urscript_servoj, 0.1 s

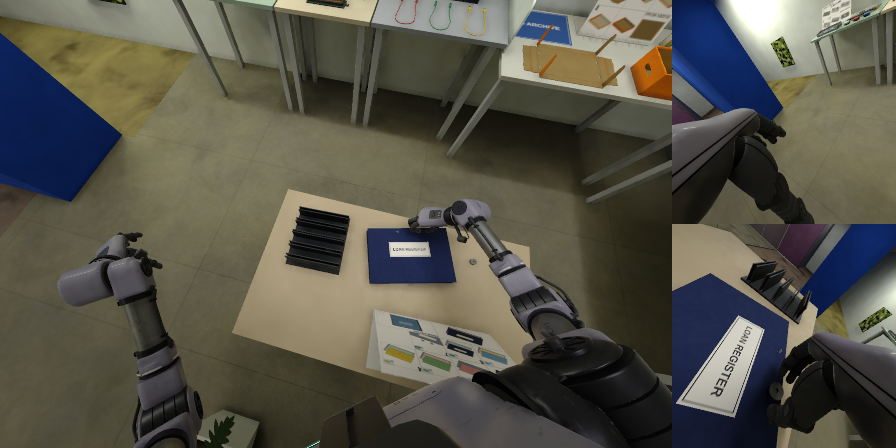R joints -5 39 80 75 -62 -74, 374 -449 843, 1 -2 -100, 58 81 -1, 38, tips 15 20 124, 23 73 125, 5 73 125, -11 40 66, -27 38 59. L joints 15 23 95 10 -68 27, 575 431 1047, 14 -6 -99, -92 -39 -11, 96, tips 15 12 123, 26 -105 124, 5 -106 125, -16 -106 122, -40 -102 103. Torso joints 614. Base. Camera 212 -21 1702, 34 -14 -93, -37 -93 0
servoj([-0.0924, 0.6733, 1.4007, 1.3098, -1.0742, -1.2884]) # right
rq_move(154) # right
set_thumb([0.015, 0.020, 0.124]) # right
set_index([0.023, 0.073, 0.125]) # right
set_middle([0.005, 0.073, 0.125]) # right
set_ring([-0.011, 0.040, 0.066]) # right
set_little([-0.027, 0.038, 0.059]) # right
servoj([0.2531, 0.3937, 1.6659, 0.1732, -1.1871, 0.4758]) # left
rq_move(0) # left
set_thumb([0.015, 0.012, 0.123]) # left
set_index([0.026, -0.105, 0.124]) # left
set_middle([0.005, -0.106, 0.125]) # left
set_ring([-0.016, -0.106, 0.122]) # left
set_little([-0.040, -0.102, 0.103]) # left
set_torso([0.614])
set_base([0.000, 0.000, 0.0000])

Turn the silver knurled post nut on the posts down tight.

servoj([0.1392, 0.6089, 1.1599, 1.2615, -1.4698, -1.7827]) # right
rq_move(153) # right
set_middle([0.005, 0.074, 0.125]) # right
set_little([-0.027, 0.038, 0.060]) # right
servoj([0.2537, 0.3950, 1.6652, 0.1759, -1.1867, 0.4758]) # left
